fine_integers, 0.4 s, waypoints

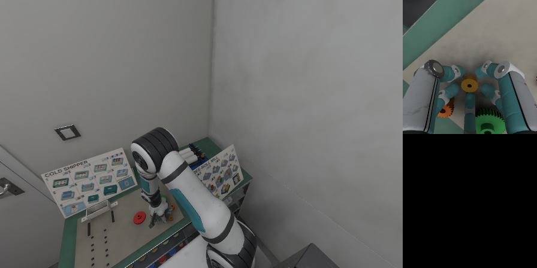R 440 137 26, -5 -5 -100, 100 0 -5, 38, tips 0 -27 147, 26 -8 146, 16 22 147, -16 22 147, -25 -8 147. Base. Camera 15 140 905, 67 -44 -60, -55 -83 0
43999,13676,2565,22155,22157,-1104,3794,0,-2703,14667,2558,-798,14633,1568,2207,14651,-1560,2181,14684,-2536,-779,14664,0,0,0

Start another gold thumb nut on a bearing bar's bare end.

44044,13678,2546,22187,21974,-1165,3032,0,-2203,14667,2158,-698,14633,1276,1808,14644,-1260,1681,14684,-2036,-679,14664,-1,42,-1
